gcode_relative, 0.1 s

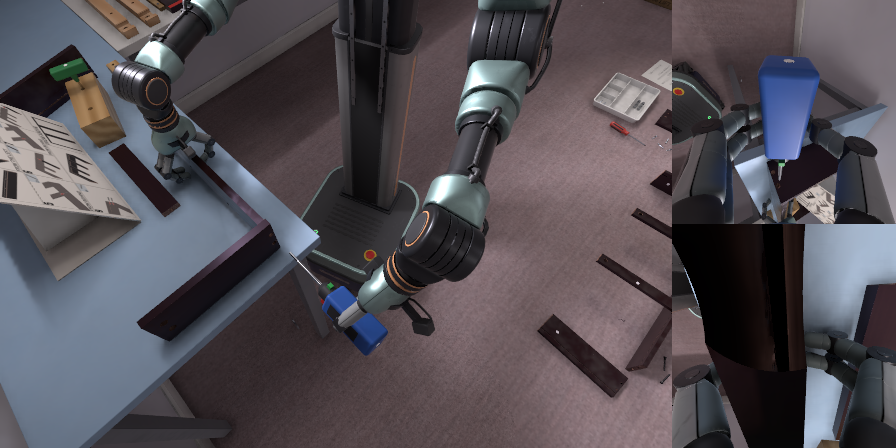R 379 -235 861, -1 0 -100, 95 -32 -1, 36, tips 0 -27 130, 12 26 130, -12 26 130. L 541 249 924, 31 -36 -88, 85 -30 43, 35, tips 0 27 145, 12 -26 146, -12 -26 146. Base. Camera 680 329 1513, -41 -27 -87, -46 89 -6

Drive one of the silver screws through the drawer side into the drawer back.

T1 G91 G1 X0.0 Y0.4 Z12.3 A0.0 B0.0 C0.0 S36.3
T2 G91 G1 X1.9 Y5.4 Z3.2 A0.0 B0.0 C0.0 S20.1
